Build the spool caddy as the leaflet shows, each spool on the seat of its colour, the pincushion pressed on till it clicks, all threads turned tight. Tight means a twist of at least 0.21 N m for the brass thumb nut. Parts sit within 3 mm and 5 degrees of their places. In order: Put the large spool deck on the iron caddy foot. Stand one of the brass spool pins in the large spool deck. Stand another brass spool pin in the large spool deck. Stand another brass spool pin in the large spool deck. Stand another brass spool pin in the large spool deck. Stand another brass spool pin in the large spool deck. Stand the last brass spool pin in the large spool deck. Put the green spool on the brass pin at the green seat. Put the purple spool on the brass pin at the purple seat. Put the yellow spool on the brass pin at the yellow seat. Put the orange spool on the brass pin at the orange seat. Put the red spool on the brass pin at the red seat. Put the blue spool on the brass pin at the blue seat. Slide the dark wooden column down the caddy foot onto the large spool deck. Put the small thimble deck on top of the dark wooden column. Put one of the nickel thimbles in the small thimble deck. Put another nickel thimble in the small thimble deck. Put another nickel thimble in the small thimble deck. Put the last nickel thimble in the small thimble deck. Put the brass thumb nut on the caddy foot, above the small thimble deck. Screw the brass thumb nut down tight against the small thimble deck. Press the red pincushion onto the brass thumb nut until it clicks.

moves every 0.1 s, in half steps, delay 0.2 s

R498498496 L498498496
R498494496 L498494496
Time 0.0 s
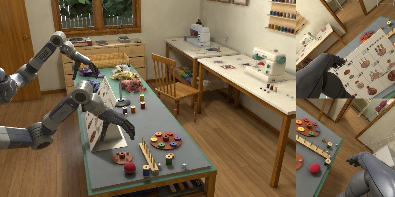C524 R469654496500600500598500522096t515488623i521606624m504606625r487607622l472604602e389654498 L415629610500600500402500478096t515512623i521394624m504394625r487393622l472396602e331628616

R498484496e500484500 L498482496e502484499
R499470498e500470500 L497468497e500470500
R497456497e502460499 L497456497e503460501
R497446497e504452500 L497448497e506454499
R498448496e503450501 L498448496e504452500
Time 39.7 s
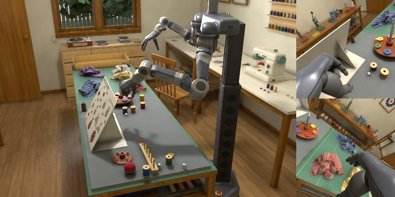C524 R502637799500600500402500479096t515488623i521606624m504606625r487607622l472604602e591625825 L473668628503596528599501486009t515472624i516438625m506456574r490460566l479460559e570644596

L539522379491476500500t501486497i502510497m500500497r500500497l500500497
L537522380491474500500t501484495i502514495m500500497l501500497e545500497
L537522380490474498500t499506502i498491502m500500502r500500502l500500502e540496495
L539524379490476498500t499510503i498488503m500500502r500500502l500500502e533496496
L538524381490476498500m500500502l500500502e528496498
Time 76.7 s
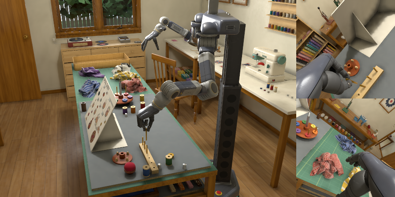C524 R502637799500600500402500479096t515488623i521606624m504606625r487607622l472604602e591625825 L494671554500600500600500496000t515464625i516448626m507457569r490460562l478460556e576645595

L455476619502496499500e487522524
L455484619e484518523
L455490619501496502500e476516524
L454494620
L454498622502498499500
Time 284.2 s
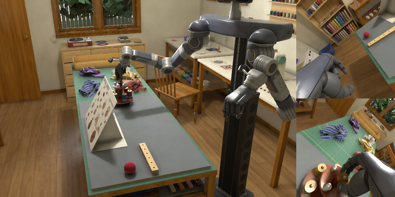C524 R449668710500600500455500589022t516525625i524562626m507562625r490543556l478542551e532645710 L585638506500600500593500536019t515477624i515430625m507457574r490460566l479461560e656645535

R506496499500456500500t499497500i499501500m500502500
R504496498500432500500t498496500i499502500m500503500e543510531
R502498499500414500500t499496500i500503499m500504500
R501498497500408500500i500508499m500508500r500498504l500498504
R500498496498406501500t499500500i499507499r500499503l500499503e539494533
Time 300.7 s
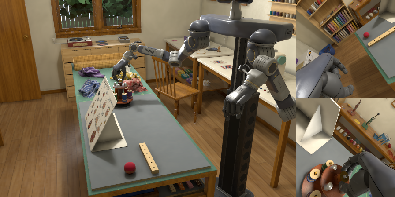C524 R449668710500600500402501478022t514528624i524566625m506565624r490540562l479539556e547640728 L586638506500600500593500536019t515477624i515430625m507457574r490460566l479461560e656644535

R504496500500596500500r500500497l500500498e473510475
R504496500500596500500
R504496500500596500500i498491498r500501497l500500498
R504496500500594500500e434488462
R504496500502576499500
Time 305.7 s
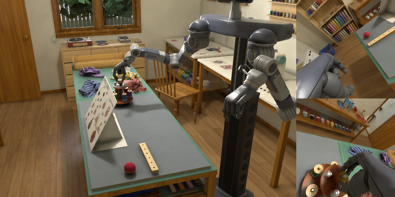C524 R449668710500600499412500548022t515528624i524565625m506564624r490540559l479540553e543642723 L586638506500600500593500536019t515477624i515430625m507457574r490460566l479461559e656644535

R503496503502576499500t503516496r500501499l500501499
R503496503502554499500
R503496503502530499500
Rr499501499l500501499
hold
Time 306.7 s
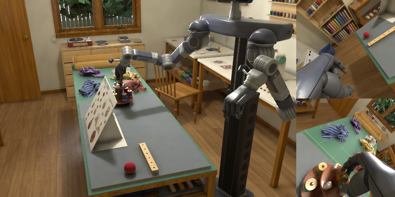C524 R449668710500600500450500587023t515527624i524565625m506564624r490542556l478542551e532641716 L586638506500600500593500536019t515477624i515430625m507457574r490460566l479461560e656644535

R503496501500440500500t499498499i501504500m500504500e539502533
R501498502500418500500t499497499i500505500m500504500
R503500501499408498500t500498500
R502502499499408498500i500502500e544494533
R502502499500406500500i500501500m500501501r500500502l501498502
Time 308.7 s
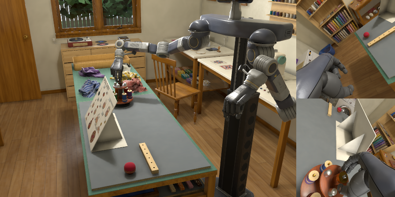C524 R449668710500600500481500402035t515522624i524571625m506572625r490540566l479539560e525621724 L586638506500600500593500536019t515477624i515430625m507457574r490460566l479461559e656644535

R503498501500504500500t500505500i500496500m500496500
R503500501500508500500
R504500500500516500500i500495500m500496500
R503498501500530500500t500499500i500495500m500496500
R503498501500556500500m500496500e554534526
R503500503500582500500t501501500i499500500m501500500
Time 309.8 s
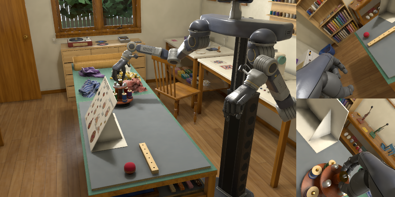C524 R449668710500600501408501461023t514528624i524566625m506566624r490540563l479539558e546636730 L586638506500600500593500536019t515477624i515430625m507457574r490460566l479461560e656644535

R503498501498596501500t503515496
R503498501500596500500r500500497e473510475
R503498501502596499500r500501497l500500498
R503498501502596499500
R503498501500594500500e434492462
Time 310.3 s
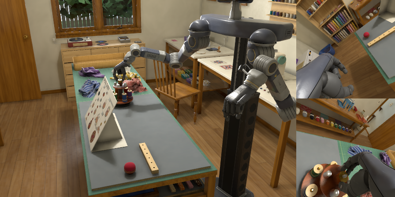C524 R449668710500600500412500548022t514528624i525565626m506565625r490540560l479539554e543641725 L586638506500600500593500536019t515477624i515430625m507457574r490460566l479461560e656644536

R501498502500576500500t504516495m500495498r500501498l500501498
R501498502502554499500
R503498503501530497500
Rr499501499l500501499
hold
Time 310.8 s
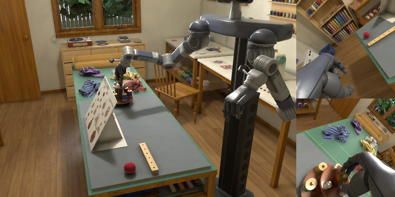C524 R450668710499600500455499589022t514528624i524565626m506564625r490541557l479540552e532640717 L586638506500600500593500536019t515477624i515430625m507457574r490460566l479461560e656644535

R501496502
R501496502500498500500t503513497i498494498m500496499l500501500
R501496502500492500500t501504499i499498499m500499499l501500500
R501496502500484500500t500499500i500501500m500501500l500499500
R501494502500474500500t500498500i501502500m500502500l500499500
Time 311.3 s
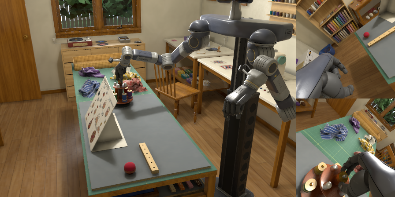C524 R449668710500600500453500588023t514527624i524565625m507565625r490542556l478541551e532640717 L586638506500600500593500536019t515477624i515430625m507457574r490460566l479461559e656645535

R503494501500464500500t500498500i501503500m500504500e523500522
R503498501499442498500t500497500i500505500m500505500
R501498502499418498500t500497500i499505500r500499504l501499503
R503500501500408500500t501497500m500503501e556500536
R503500501498408501500t501499500r500499507l501499506
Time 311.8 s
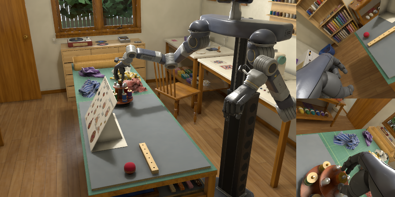C524 R449668710501600501418500557032t514523624i524570626m507570625r490542557l478540552e541641723 L586638506500600500593500536019t515477624i515430625m507457574r490460566l479461560e656645535

R502498499498408501500r500499505
R500498500498408501500m500501500r500499505
R500498500498408501500r500500502l500500502
R500498500498406501500r500500502
R502498499498406501500l500500502e460464505
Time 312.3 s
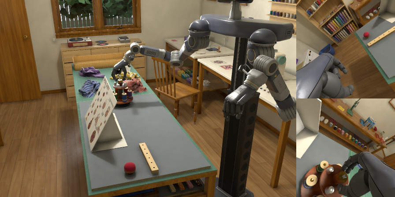C524 R449668710500600501403501474035t515522624i524572626m507572625r490540565l479539558e547637730 L586638506500600500593500536019t515477624i515430625m507457574r490460566l479461560e656644535

R501498497498408501500
R502498499500408500500
R502498499500412500500
R501498497498432501500
R503500497498456501500
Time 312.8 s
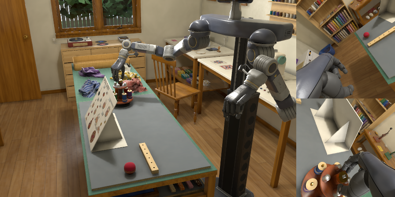C524 R449668710500600500457501410035t515522624i524572626m507572625r490540566l478539560e532625728 L585638506500600500593500536019t515477624i515430625m507457574r490460566l479461559e656644535

R504502500500474500500
R503500503503484501500
R503500501
R504500500500498500500
hold
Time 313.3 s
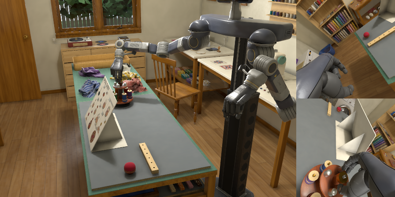C524 R449668710499600500481500402035t515522624i524572626m507572625r490540566l478539560e525621724 L586638506500600500593500536019t515477624i515430625m507457574r490460566l479461559e656644535

hold
R502498499500504500500t500504500i500495500m500496500
R502498499500510500500t500505500m500495500
R503498501500518500500i500494500m500495500e517506514
R503500501500528500500t500499500i500495500m500495500
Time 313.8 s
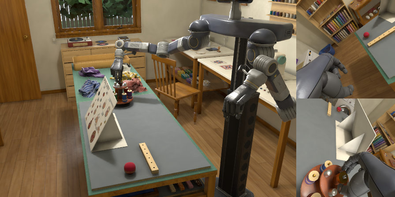C524 R449668710500600500478500402030t515524624i524569626m507569625r490540566l478539560e526622724 L585638506500600500593500536019t515477624i515430625m507457574r490460566l479461559e656644535

R503500501500554500500t500502500i500499500m500499500
R503500503500582500500t501508499i499497499m500498499r500500498l501500498
R503498503501594502500t501510498m500498498r500500497
R503496501501596502500t502510497i499495498m499496498l501501497e567538516
R503496501498596501500t502510497i499494498r500500497l501501497
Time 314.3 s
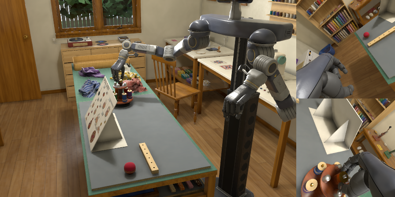C524 R449669710500600501428501431024t514527624i524566626m507566625r490540564l479539558e541632730 L586638506500600500593500536019t515477624i515430625m507457574r490460566l479461560e656644535

R502496499498594501500t502511497i499492498m500495498r500500497e528540485
R502496499500596500500t502512497l500500498
R502496499500596500500t502513497i499492498r500500497l500500498
R502496499501596502500t503515496i499490497m500494498l500500498
R503496501501596502500t503516496r500501497l500501498
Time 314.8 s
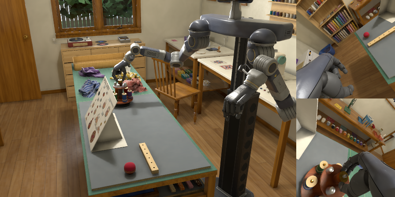C524 R449669710500600500401500514023t514527624i524566625m506564624r490540561l479540555e547641727 L585638506500600500593500536019t515477624i515430625m507457574r490460566l479461559e656644535

R503496501500596500500
R503496501500594500500i498491498r500501498l500501498e432488463
R503496501502576499500
R503496501501554497500
R503496501501530497500t505517496m499495499r500501499l500501499
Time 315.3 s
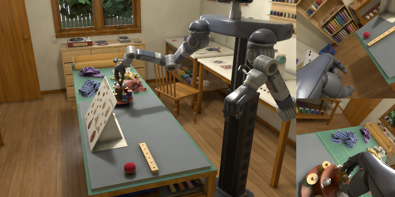C524 R449669710499600500444499583022t513527624i524565625m506564624r490541557l478541552e535642717 L585638506500600500593500536019t515477624i515430625m507457574r490460566l479461559e656645535

hold
hold
Rm500495498r499501499
Rt503512497i499493498m500496499r500501499
R501496502500492500500t501504499i500497499m500499499r500501500
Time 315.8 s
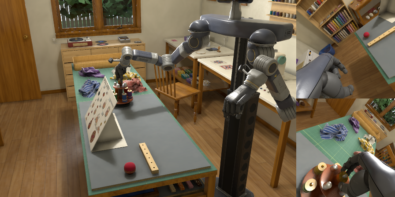C524 R450669710500600501456499590022t514527624i524565626m506563625r490542556l478542551e531641715 L586638506500600500593500536019t515477624i515430625m507457574r490460566l479461560e656645535

R501494502500484500500t500499500i500501500m500501500r500499501
R503494501500474500500t500498500i500502500m500502500
R503494501500462500500t500498500i500504500m500504500
R503498501499440498500t500497500i500505500m500505500e540502530
R501500502497420499500t500496500i500505500m500506500r500499503l501498503
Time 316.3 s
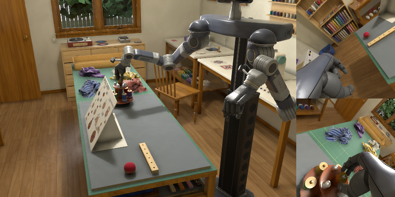C524 R449668710500600501439499579027t514524624i524567626m506566625r490542557l478542551e535642718 L586638506500600500593500536019t515477624i515430625m507457574r490460566l479461559e656644535

R503500501498410501500t501498500r500499506l500499503e554502537
R502500499498408501500l501498506
R502498499500408500500r500500503l500499504
R500498500500408500500m501501501r500500502l500500503
R500500500498406501500r500500502l500500502
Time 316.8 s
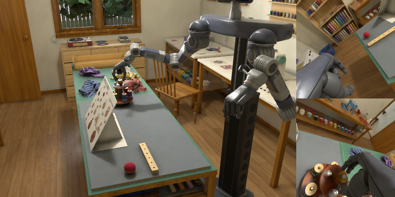C524 R449668710501600501400501509035t515522624i524572626m506571625r490540563l479540556e547641727 L586638506500600500593500536019t515477624i515430625m507457574r490460566l479461559e656644535

R501500502498406501500r500500502e481466515
R502498499498408501500r500500502
R502498499497408499500r500500502l501500501
R501498497497408499500
R501498497498412501500
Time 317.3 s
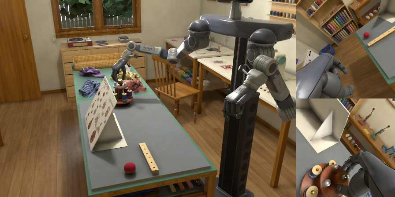C524 R449668710500600501430501429036t515522624i524572626m507572626r490540565l478540558e540632729 L586638506500600500593500536019t515477624i515430625m507457574r490460566l479461560e656644535

R503498497499432503500l500499501
R504498498501456502500
R505500502502474499500
R504502500500484500500
R503500501500492500500
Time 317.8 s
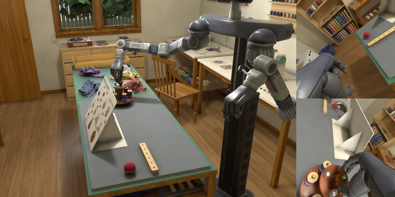C524 R449668710500600500478500402036t515522624i524572626m507572626r490540566l479539560e526622724 L585638506500600500593500536019t515477624i515430625m507457574r490460566l479461560e656644535

hold
hold
hold
R502500499500504500500t500505500i500494500m500494500
R503498501500510500500
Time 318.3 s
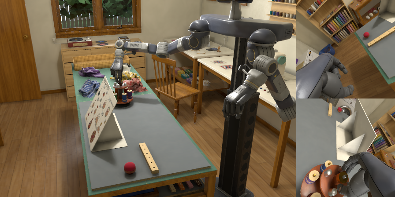C524 R449668710500600500482500402036t515522624i524572626m507572626r490540566l479539560e524621723 L585638506500600500593500536019t515477624i515430625m507457574r490460566l479461560e656644535

R503498501500518500500t500505500i500494500m500494500e519508513
R503498501500528500500t500505500i500495500m500495500
R503498501500554500500t500504499i499497499m500498499
R503500501501582502500t501510497i499495498m499496497r500500497l501501498
R505498502501594502500t503515496i498493498m499494497l501500497e579552523
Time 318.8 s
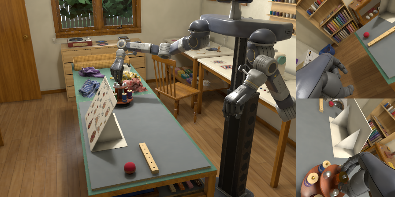C524 R449669710501600501449501414024t514526624i524566626m507565626r490540566l479539560e532626727 L585638506500600500593500536019t515477624i515430625m507457574r490460566l479461560e656644535

R505496502498596501500t504516495i499492497r500500497
R503498501498596501500t504514496i499491497m500494498r500500497l501500497
R502498499500596500500t504515496i499489497m500492498r500500497
R504496498500596500500m500493498l500500498
R504496498501596502500m500494498r500500497l500500498e493516484
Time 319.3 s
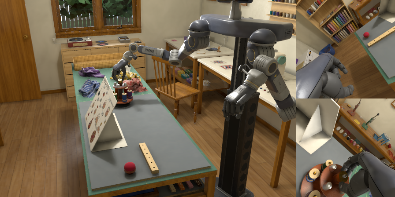C524 R449669711501600500402501478021t514528624i524566625m506563625r490540562l479539556e548638729 L586638506500600500593500536019t515477624i515430625m507457574r490460566l479461560e656644535

R502496499501596502500
R502496499500596500500r500501497l500501498
R502496499500596500500e440498464
R502496499502592499500
R502496499502576499500t504516496r500501498l500501498
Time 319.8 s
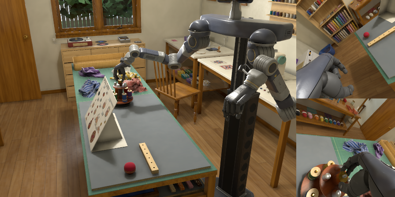C524 R449669710499600499423500563021t514528624i525565625m506563625r490541558l479540553e540641722 L586638506500600500593500536019t515477624i515430625m507457574r490460566l479461560e656644535

R502496499502554499500
R500496500502528499500
Rt506517495r499501499l500501499
R501496502499502498500
hold
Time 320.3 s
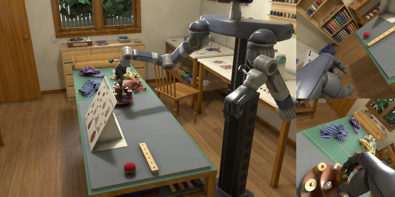C524 R450669710499600501455499589021t513527624i525565625m506563625r490542556l478541551e532640716 L586638506500600500593500536019t515477624i515430625m507457574r490460566l479461560e656645535

R500496500t504513497i498493498m500496499r500501500
R500494500502492499500t501504499i499498499m500499499r501500500e502492508
R500494500502484499500t500499500i500501500m500501500
R501494502500474500500t500498500i501502500m500502500r500499500
R500494500499462498500t500497500i501503500m500503500
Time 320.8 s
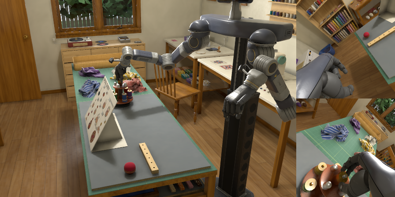C524 R449668710499600501451499587024t513526624i524566625m506564625r491542556l478542550e533640717 L585638506500600500593500536019t515477624i515430625m507457574r490460566l479461560e656644535

R503496501499440498500t500497500i500504500m500504500
R503498501500418500500t501496500i499505500m500506500r500498503l500499501e552504538
R503500501500410500500t501498500r500499506l501498505
R502500504500408500500r500499505l501497505
R501500502500406500500t501500500r499502505l501499506e531484530
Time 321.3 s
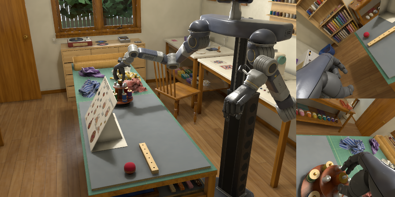C524 R449668710500600501410500543034t514521624i524571625m506570625r490540558l478541552e544641725 L586638506500600500593500536019t515477624i515430625m507457574r490460566l479461559e656645535

R500498500500406500500r500501504
R500498500499408498500r500500504l500500503
R501498502497408499500
R503498501498408501500l500500502
R502498499498408501500
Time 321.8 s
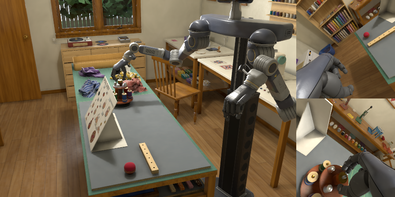C524 R449668710501600501410501457035t515521624i524572625m506571625r490541565l479539558e545635731 L586638506500600500593500536019t515477624i515430625m507457574r490460566l479461560e656644535

R501498497500406500500
R501498497500410500500
R502500499498432501500
R504500498498458501500e459466482
R504500500500474500500
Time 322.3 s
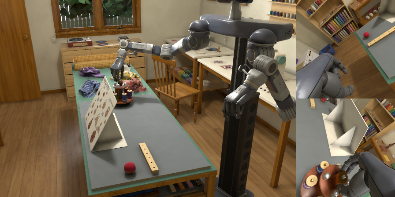C524 R448668710500600500468500405035t515521624i524572625m506571625r490540566l479539560e529624726 L585638506500600500593500536019t515477624i515430625m507457574r490460566l479461559e656644535

R505500502502484499500
hold
R502500499500498500500
hold
hold
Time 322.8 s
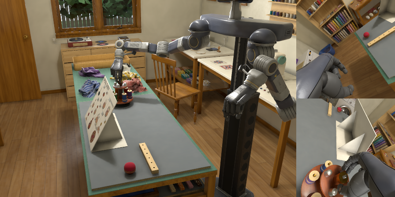C524 R449668709500600500482500402035t515521624i524572625m506571625r490540566l479539560e524620724 L586638506500600500593500536019t515477624i515430625m507457574r490460566l479461559e656644536

R504498498501504502500t500504500i500496500m500496500
R504498498501510502500t500505500i500495500
R504500498500518500500i500495500m500495500
R504500498500528500500t500499500i500495500m500495500
R502500499500554500500t501502500i500499500m501500500
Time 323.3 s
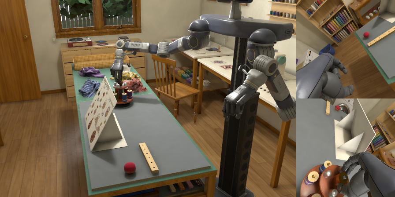C524 R449669709500600500474500403029t514524624i524568625m506567625r490540566l479539560e527622725 L586638506500600500593500536019t515477624i515430625m507457574r490460566l479461560e656644536

R503500501500582500500t501508498i499498499m500499499r500500499l500500499e573546530
R504498500500594500500t502515497i499496498m500497498r500500497l500500497
R506496499498596501500t502517496i499494498m500494498l501500497
R504496498499596503500r500500497
R501496497501594502500t503515496i499492498m500492498r500500497l501501498
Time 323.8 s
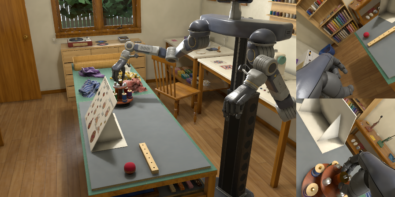C524 R449669710501600500416501445023t513527624i523565625m506565624r490540563l479539557e544634731 L586638506500600500593500536019t515477624i515430625m507457574r490460566l479461559e656644535

R501496497500594500500i499491498l501500498
R502496499500596500500t504515496r500500497l500500498e491514484
R504496498501596502500i499492498r500500497l500500498
R504496498503596501500
R504496498502596499500r500501497l500501498e440498464
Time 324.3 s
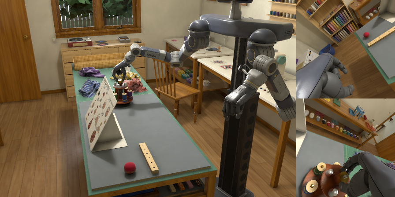C524 R449669710500600500405500531022t513528624i524565625m506565625r490540559l479540554e546640727 L585638506500600500593500536019t515477624i515430625m507457574r490460566l479461559e656644535

R504496498500594500500
R504496498502576499500
R504496498501554497500t505515496m499492497r499501499l500501498
R504496498501528497500
R504496500502510499500
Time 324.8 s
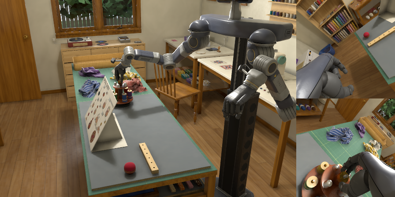C524 R449669710499600500454500589022t514528624i524565625m506565625r490542557l478541551e532640717 L585638506500600500593500536019t515477624i515430625m507457574r490460566l479461559e656644535

Rr500502499
R504496498t503513497i498493498m500494497
Rt502510498i498494498m500495498
Ri498493498
R504496498500496500500t501505499i500496499m500497499e501494506
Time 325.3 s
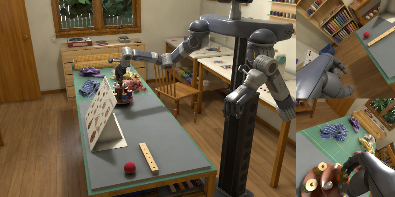C524 R449669710500600501456499590022t515528624i523566625m506565625r490543556l478542551e531639716 L585638506500600500593500536019t515477624i515430625m507457574r490460566l479461560e656644535

R504494498500488500500t500501500i501500500m500499500
R504492500500478500500t500499500i501501500m500501500
R502492499500470500500t500497500i500502500m500503500
R502494499500452500500t500496500i500503500m500504500
R502498499499428498500t500496500i500504500e549504535
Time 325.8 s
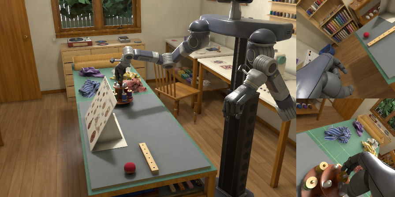C524 R449668710500600501443499582026t515526624i524568625m505567625r490543556l478542551e534639719 L586638506500600500593500536019t515477624i515430625m507457574r490460566l479461559e656644535

R501500502499414498500t500498500i500503500m500502500
R502498504498408501500m500502500r500499501l500500501e552496536
R501500502498408501500r500499502l500499503
R501498502498408501500t500499500m501501500r500498506
R501498502498408501500m501501500r500499504l501498506
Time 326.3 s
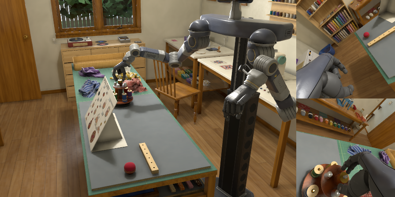C524 R449668709501600501400501508034t515523624i524571625m505571626r490542557l478541552e547639728 L586638506500600500593500536019t515477624i515430625m507457574r490460566l479461559e656644535

R501498502498408501500r500498507l500499503
R501500502498408501500e471468509
R502498499500408500500r500499504l500500502
R502496499500408500500r500500502
R502498499498406501500
